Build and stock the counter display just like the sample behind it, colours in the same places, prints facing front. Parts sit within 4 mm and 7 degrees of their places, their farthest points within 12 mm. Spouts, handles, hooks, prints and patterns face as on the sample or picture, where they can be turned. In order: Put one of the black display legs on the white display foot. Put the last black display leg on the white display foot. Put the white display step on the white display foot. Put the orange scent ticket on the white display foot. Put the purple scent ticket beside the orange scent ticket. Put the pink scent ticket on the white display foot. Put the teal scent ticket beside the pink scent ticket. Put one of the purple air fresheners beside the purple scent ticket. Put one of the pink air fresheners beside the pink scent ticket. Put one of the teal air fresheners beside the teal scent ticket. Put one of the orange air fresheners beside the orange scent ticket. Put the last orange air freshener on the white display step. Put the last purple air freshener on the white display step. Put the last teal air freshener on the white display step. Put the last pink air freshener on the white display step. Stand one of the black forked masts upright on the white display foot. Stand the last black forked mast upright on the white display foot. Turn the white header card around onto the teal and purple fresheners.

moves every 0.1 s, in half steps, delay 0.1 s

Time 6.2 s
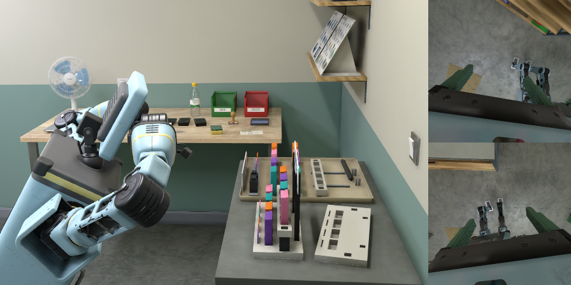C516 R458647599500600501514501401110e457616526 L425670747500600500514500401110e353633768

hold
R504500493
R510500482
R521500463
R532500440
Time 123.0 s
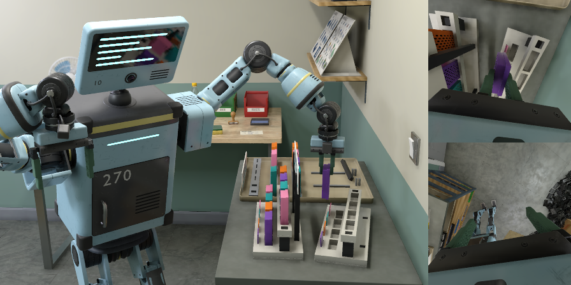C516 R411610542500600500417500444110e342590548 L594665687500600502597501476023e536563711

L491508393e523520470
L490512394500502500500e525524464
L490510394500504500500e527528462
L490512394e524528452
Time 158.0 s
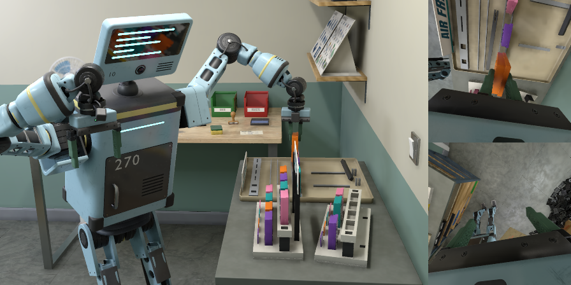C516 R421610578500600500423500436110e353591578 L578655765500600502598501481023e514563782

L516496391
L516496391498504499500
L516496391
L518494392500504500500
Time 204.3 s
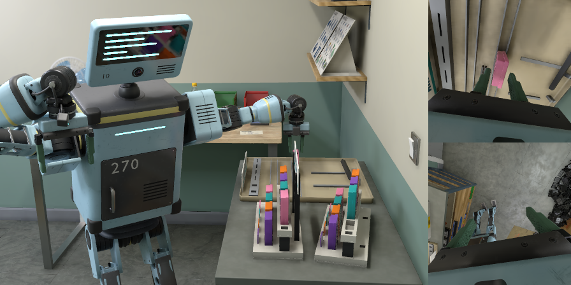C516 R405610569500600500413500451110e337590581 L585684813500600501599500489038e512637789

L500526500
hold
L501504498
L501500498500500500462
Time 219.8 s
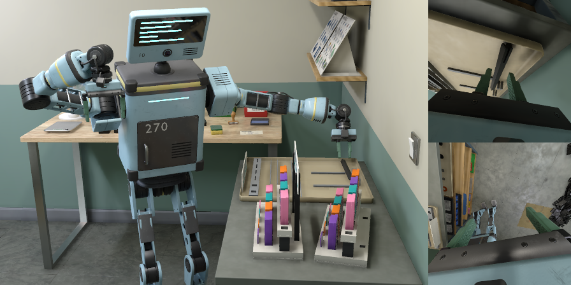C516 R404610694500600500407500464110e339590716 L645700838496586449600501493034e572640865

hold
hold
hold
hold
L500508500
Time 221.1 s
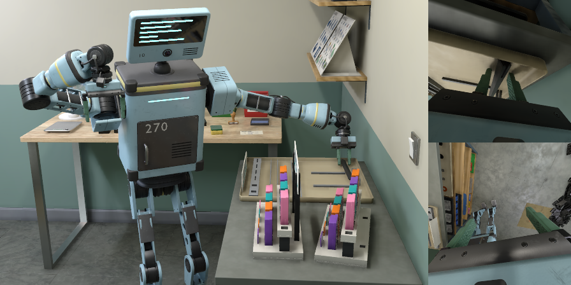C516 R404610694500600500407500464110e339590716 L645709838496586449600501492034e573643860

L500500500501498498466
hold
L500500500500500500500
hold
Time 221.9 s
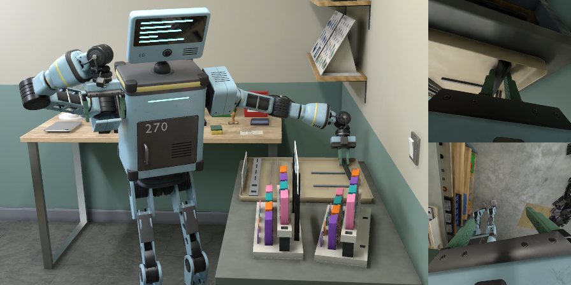C516 R404610694500600500407500464110e339590716 L645708838496586449600500493021e573643861

L498452499
L497434495502502501500
L494418482504504501500
L493410465506504500500
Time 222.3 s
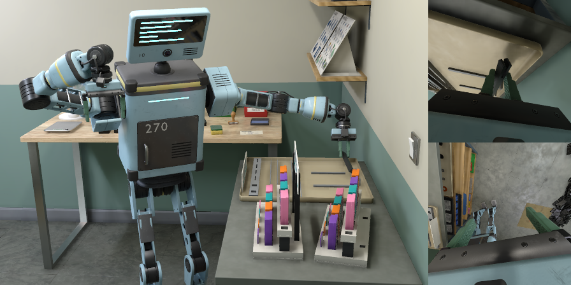C516 R404610694500600500407500464110e339590716 L645699838496586450600500493021e572639866

L489412451508504499500
L486418442511506499500
L488420437513508498500
L488420437513506498500
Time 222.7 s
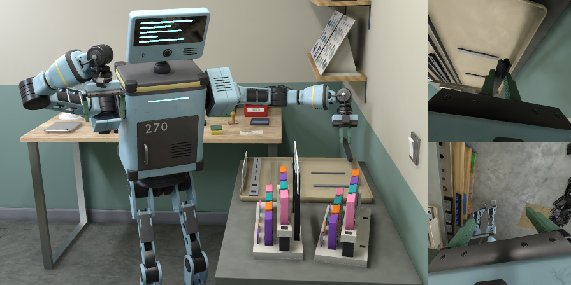C516 R404610694500600500407500464110e339590716 L644680828495590456599500490021e571632870

L488422437514506499500
L488422437514506499500
L489420438513506498500
L488422440511506499500
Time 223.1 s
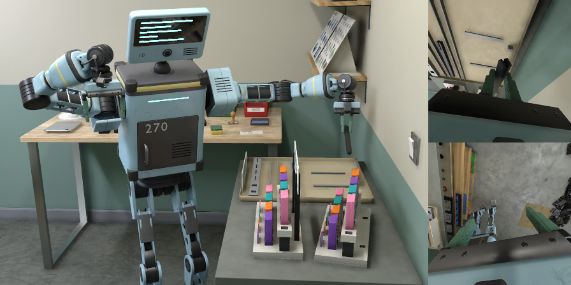C516 R404610694500600500407500464110e339590716 L641660813495594467599500484021e575626864

L490428444511506499500
L490438453510506498500
L494458466507504498500
L497474482
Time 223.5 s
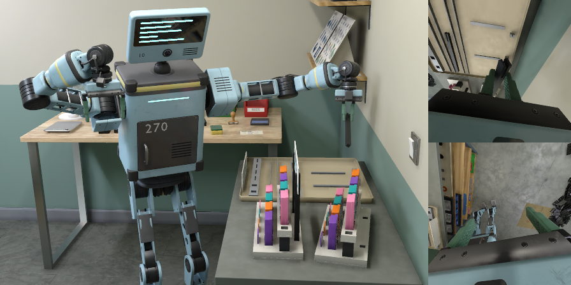C516 R404610694500600500407500464110e339590716 L639646802495597474598500480021e580618855

L499488492
L500496497500502500500
hold
hold
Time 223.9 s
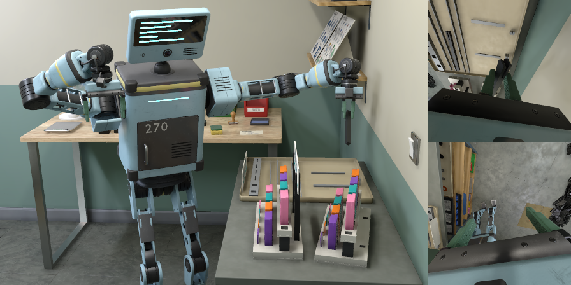C516 R404610694500600500407500464110e339590716 L639643799495597476598500479021e581616852

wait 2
B501500500
B507497498
B517492496
B529486493
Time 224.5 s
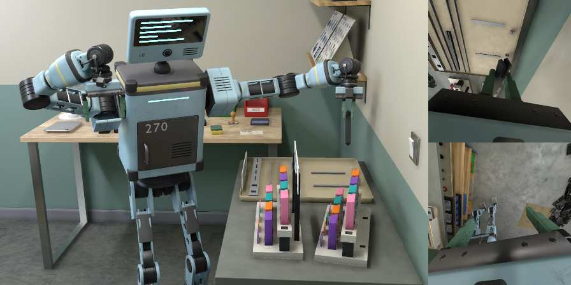C516 R404610694500600499407500465110e339590715 L639643798495597476598500479021e581616851

B540481490
B548477488
B554475487
B556474487
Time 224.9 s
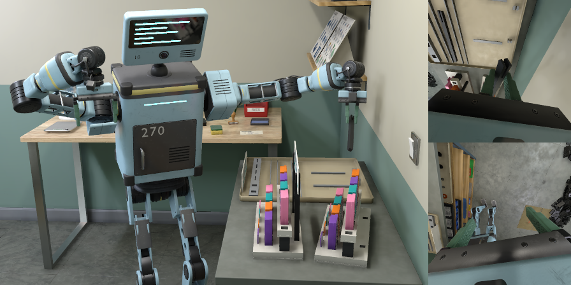C516 R400610680500600499406500467110e335590700 L637643779494597476597500477021e581616829

B555474487
B551476488
B544479489
B536483491
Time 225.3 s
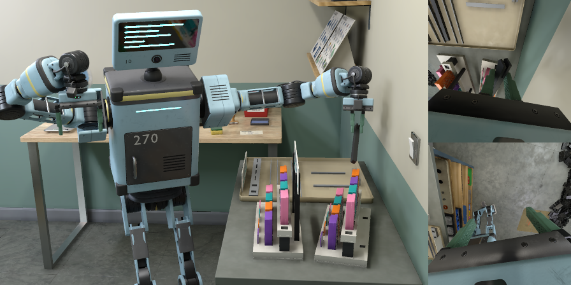C516 R392610651500600500404500471110e329590678 L633643740493597477596500472021e579616797

B525488494
B513494497
B506497498
B511496497
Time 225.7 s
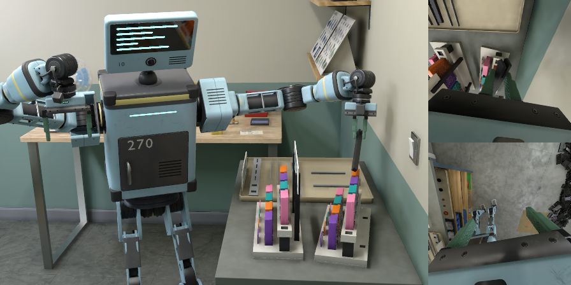C516 R387610638500600500404500473110e325590667 L630643722493597477596500470021e578616781

B523492494
B536487491
B547483488
B554480486
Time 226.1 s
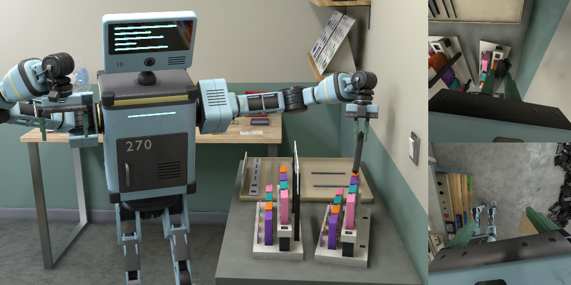C516 R385609632500600499403500474110e323590659 L629643711492597476595500469021e578616769

B558479485
B558479486
B555480486
B550482487
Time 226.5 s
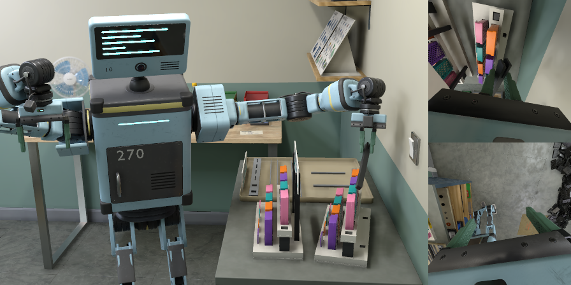C516 R378610607500600500402500479110e317590638 L625643676491597477594500465021e576616736

B542485489
B532488492
B520493495
B508497498
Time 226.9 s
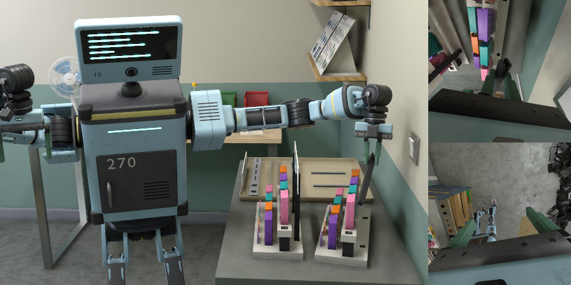C516 R371610587500600500402500482110e311590622 L621643648491597478592500461021e574616711

hold
hold
hold
hold
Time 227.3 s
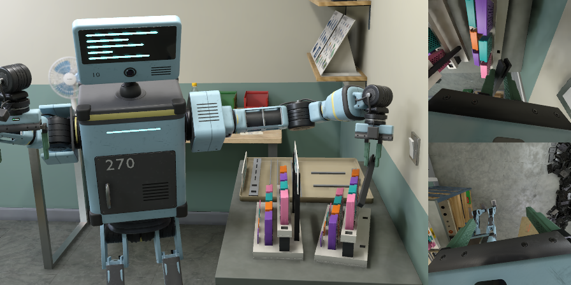C516 R370610587500600500402500482110e310590620 L620643647490597477592500461021e573616709

hold
hold
hold
L500494500504502498500
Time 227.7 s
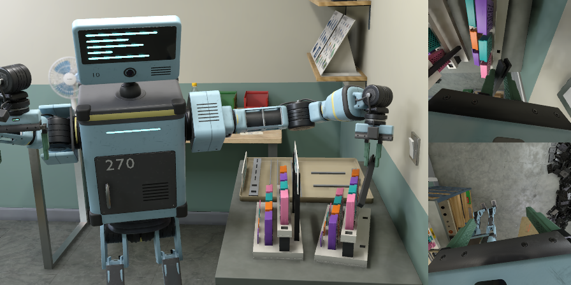C516 R370610586500600500402500482110e310590620 L620643646490597478592500461021e573616709

L498488496507502495500
L495476493513506490500
L494466492522508487500
L492458488527510483500
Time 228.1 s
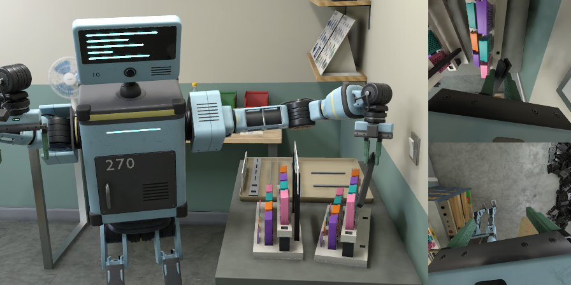C516 R370610586500600500402500482110e310590620 L620640645494598484591499459021e574614706

L492456488528510482500
L493462489524510487500
Re498500499 L494468492519508490500e495464475
Re498500499 L497472495517506489500e493458484
